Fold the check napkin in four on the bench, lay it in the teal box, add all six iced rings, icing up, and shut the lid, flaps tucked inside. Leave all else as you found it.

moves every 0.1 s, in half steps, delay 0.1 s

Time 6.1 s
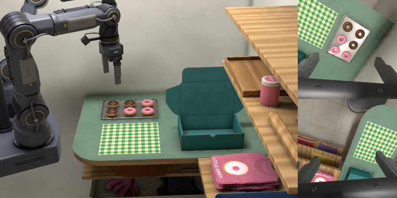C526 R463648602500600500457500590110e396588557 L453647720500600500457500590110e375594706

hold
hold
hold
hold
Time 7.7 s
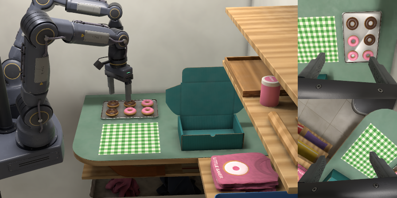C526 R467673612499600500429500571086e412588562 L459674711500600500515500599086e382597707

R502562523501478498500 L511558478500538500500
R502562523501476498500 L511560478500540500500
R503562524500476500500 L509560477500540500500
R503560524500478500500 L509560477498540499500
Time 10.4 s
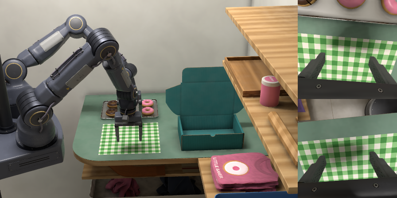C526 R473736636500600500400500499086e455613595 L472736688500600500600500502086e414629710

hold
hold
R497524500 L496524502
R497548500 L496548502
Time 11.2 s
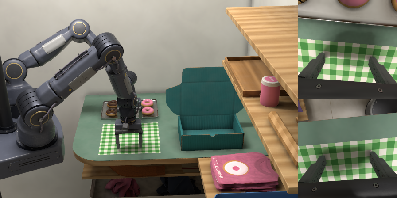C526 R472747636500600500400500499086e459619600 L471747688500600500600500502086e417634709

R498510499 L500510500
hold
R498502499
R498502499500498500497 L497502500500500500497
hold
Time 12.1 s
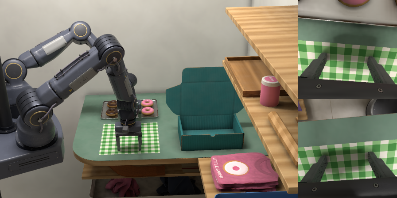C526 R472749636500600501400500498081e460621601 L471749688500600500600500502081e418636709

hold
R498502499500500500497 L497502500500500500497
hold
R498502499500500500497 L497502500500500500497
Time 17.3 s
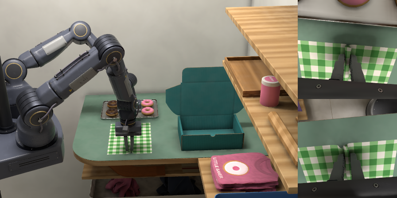C526 R472749636500600501400500498012e460621601 L471749688500600500600500502012e418636709

hold
hold
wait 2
R484480500 L483480499
R470458498 L470456498
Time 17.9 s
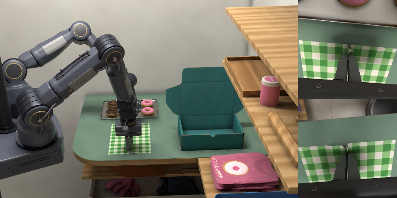C526 R472749636500600501400500498002e460621601 L471749688500600500600500502002e418636709

R459440499498500499495 L460438498
R454432498 L454432498
R452432498 L453434500
R449440499500500503500 L449438499500500503500
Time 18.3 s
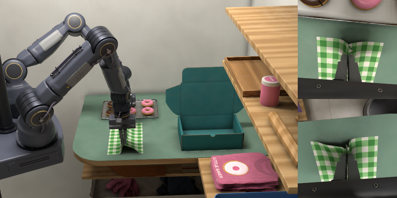C526 R465738636500600500400500498002e453611599 L464738688500600500600500502002e411625711

R428446499499500510500 L428444499501500508500
R405454498500500516500 L405454498500500516500
R389460498500500518500 L389462498499500520500
R392470498499500523500 L392470498499500523500
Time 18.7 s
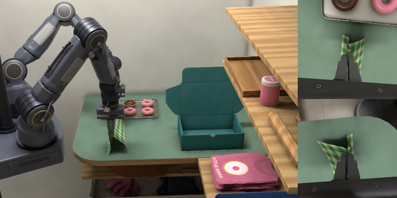C526 R451726636495600500400495498002e445602593 L450726688495600500600505502002e401614712

R426488498500500531500 L426486498500500528500
R473508498500500537500 L473506498500500537500
R516524500499500541500 L514524499499500541500
R536530501499500538500 L535532499498500540500
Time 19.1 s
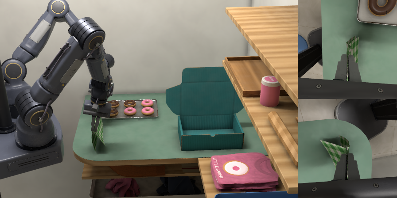C526 R435723635475597500403475498002e447604589 L435723688475597500597525502002e399612713

R545536499500500534500 L545536499498500533500
R551540499499502526500e562580489 L550540500499500526500
R554544498499502520500 L554544501502500520500
R557546501500500516500 L557546501501500517500
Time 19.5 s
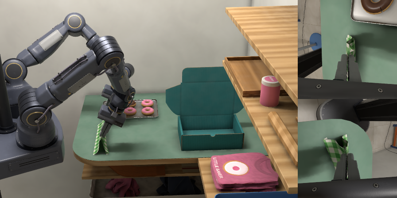C526 R445731635452588499412452499002e461619586 L444730688453588499588547502002e414629710

R557548501 L555548500499500510500
R555550500500500503500 L554550501
R546544502 L546544502
R534534500500500500518 L534534503501502498518
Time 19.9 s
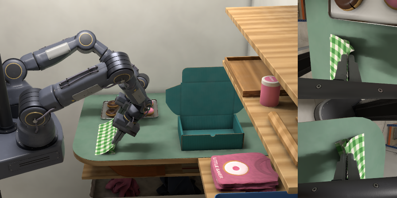C526 R457741636445584499416445499002e469633587 L456741688445583498583555502002e424647703

R518518500 L519518503
R506506500 L506506500501500498500
hold
hold
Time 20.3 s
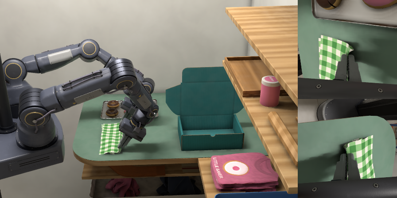C526 R462745636445583499417445499009e471638588 L461745688445584499584555501006e427655700

hold
hold
hold
R508496499 L517494501
R520494501 L536486501
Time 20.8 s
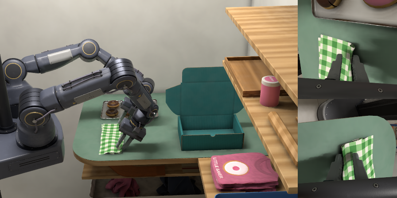C526 R462745636445584499416445499020e471638588 L461745688445584499584555502020e427654700

R528492500 L538464498
R528486500 L524444497500498500540
R523472501 L506446490504488495540
R517456501500500497530 L491466482506476492540
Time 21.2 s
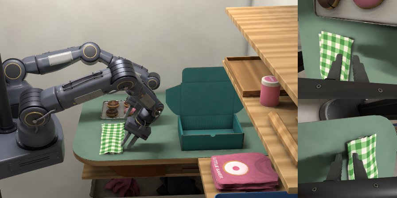C526 R468743636445584499416445499020e471639588 L468737688446584499584554503021e428657696

R520450498501500496500 L486482480511468491540
R527452496504500493500 L484490481511466491529
R535462493506502487500 L483494480511464491500
R541472492508502481500 L483496477509464489500e482464521
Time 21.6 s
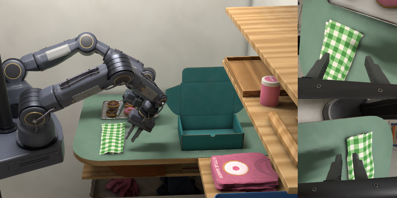C526 R473734635449586501414449498025e469633586 L466734683452588493584548526071e425646699

R547476490510502479500 L483496477510464488500
R550478490511504478500 L483496477512464489500
R552478489511504478500 L483496477511464491500
R552478489511502478500 L483496477509464489500
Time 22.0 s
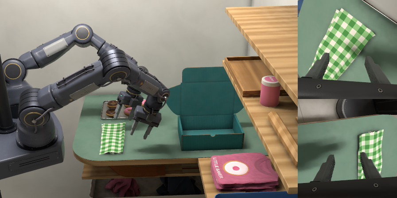C526 R484729633462592508407463497050e466627581 L462733679462592489577538551071e421637702

R552478489510502479500 L483496477509464489500
R552476489510504479500 L483496477511464491500
R552476491509504477500 L481496479512466489500
R552476491509502477500 L483494480512466489500
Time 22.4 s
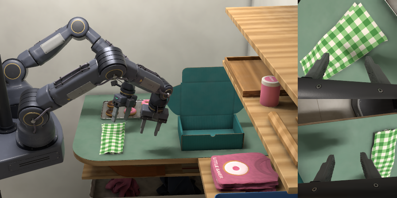C526 R495724631477596516403477497050e463623576 L459733674472595488563528572071e418629702

R549478495511502478500 L483494480509464489500
R552480497511504478500 L483496480509464489500
R553482503510504479500 L483496480512464489500
R553484508507502482500 L481496479512464489500
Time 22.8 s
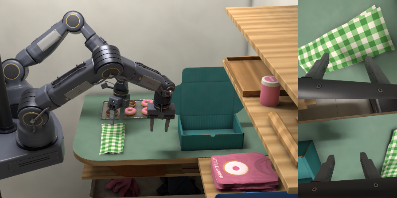C526 R506720630493597523400493498050e461621572 L456732670483598489545518588071e414621698

R557486517505500488500 L481496479511464491500
R559488524 L483496480509464489500
R558492534 L483494480509464489500
R554496538 L481494482512466489500
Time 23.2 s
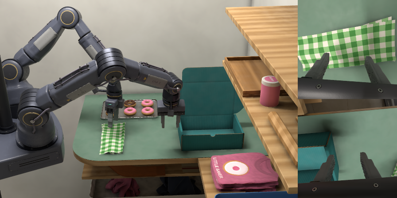C526 R519718633499597526400500498050e463624574 L453732665492600494521508597071e411614690

R549498539 L483496483511470491500
R544498532 L486496486508474494500
R530498523 L491496492504482495500
R517498514 L494498498503492497500
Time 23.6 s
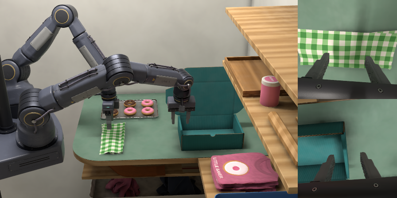C526 R529718640499597526400500498050e468632583 L450731662499600499500501600071e408609680

R505498507 L494498500501498498500
hold
hold
hold
L504524501
